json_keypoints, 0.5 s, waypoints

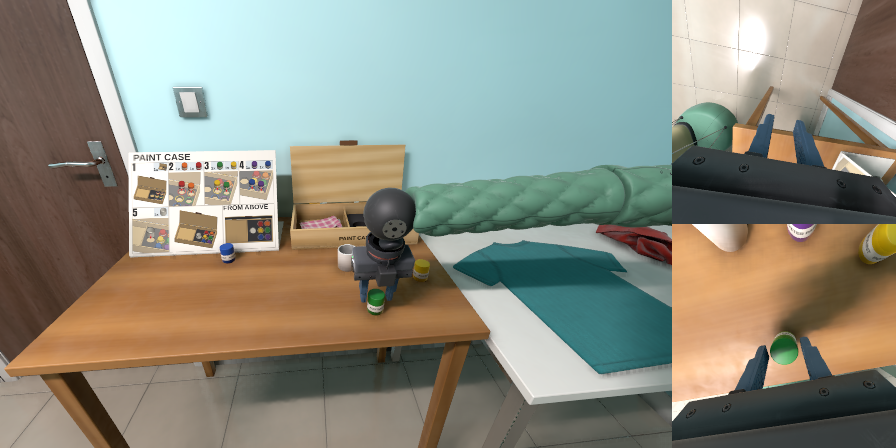R 567 -216 846, 17 -2 -99, -15 -99 0, 45. L 741 564 963, 0 1 -100, 98 -19 0, 29. Base. Camera 149 -21 1245, 86 -22 -45, -24 -97 0
{"right": {"points": [546.8, -213.3, 963.8, 572.1, -184.1, 845.7, 562.5, -248.2, 845.6]}, "left": {"points": [741.3, 563.0, 1082.6, 764.8, 559.0, 962.6, 717.2, 568.4, 962.7]}, "base": [0.0, 0.0, 0.000]}

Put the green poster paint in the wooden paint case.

{"right": {"points": [548.3, -213.2, 994.1, 571.3, -191.0, 875.6, 563.3, -241.3, 875.6]}, "left": {"points": [740.6, 563.2, 1082.6, 764.7, 559.2, 962.6, 717.1, 568.5, 962.6]}, "base": [0.0, -0.1, 0.000]}
